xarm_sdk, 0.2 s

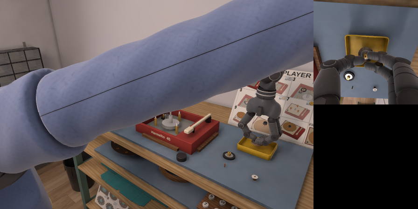R 796 -483 55, 0 1 -100, -1 -100 -1, 1, tips 0 -14 160, 15 12 161, -15 7 159. Base. Camera 29 -657 506, 69 61 -39, 65 -76 -3
arm.set_servo_cartesian([795.9, -483.5, 54.9, -179.5, 0.2, -0.7])
arm.set_gripper_position(7)
arm.move_thumb(0.0, -14.1, 159.8)
arm.move_index(15.2, 11.7, 160.6)
arm.move_middle(-15.2, 7.4, 159.2)
base.move(0.0, 0.0, 0.0)

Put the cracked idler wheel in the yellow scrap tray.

arm.set_servo_cartesian([796.3, -483.9, 41.5, -179.5, 0.2, -0.7])
arm.set_gripper_position(0)
arm.move_thumb(0.0, -12.4, 158.9)
arm.move_index(15.2, 7.1, 158.0)
arm.move_middle(-15.2, 7.8, 159.4)
base.move(0.0, 0.1, 0.0)
